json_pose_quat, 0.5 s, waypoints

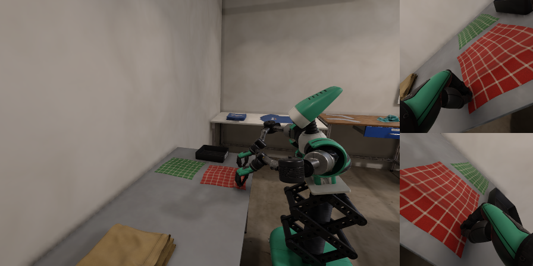R 471 -110 30, 8 1 -100, 100 0 8, 0, tips 13 40 124, 22 50 125, 4 51 125, -13 51 122, -28 53 110. L 465 118 31, 8 0 -100, -100 2 -8, 0, tips 14 -41 125, 21 -51 126, 4 -51 125, -13 -51 122, -28 -53 109. Base. Camera 447 1224 681, 23 -93 -29, -97 -24 -1
{"right": {"position": [0.471, -0.110, 0.030], "rotation": [0.024, 0.705, 0.708, 0.030], "gripper": 0.000, "thumb": [0.013, 0.040, 0.124], "index": [0.022, 0.050, 0.125], "middle": [0.004, 0.051, 0.125], "ring": [-0.013, 0.051, 0.122], "little": [-0.028, 0.053, 0.110]}, "left": {"position": [0.465, 0.118, 0.031], "rotation": [0.028, -0.701, 0.712, -0.026], "gripper": 0.000, "thumb": [0.014, -0.041, 0.125], "index": [0.021, -0.051, 0.126], "middle": [0.004, -0.051, 0.125], "ring": [-0.013, -0.051, 0.122], "little": [-0.028, -0.053, 0.109]}, "base": [0.000, 0.000, 0.000]}

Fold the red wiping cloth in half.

{"right": {"position": [0.470, -0.110, 0.031], "rotation": [0.013, 0.713, 0.701, 0.021], "gripper": 0.058, "thumb": [0.014, 0.009, 0.124], "index": [0.021, 0.083, 0.126], "middle": [0.004, 0.081, 0.125], "ring": [-0.012, 0.082, 0.122], "little": [-0.028, 0.085, 0.110]}, "left": {"position": [0.468, 0.119, 0.032], "rotation": [0.022, -0.695, 0.718, -0.020], "gripper": 0.056, "thumb": [0.015, -0.010, 0.124], "index": [0.021, -0.082, 0.126], "middle": [0.004, -0.082, 0.125], "ring": [-0.012, -0.082, 0.122], "little": [-0.028, -0.086, 0.109]}}
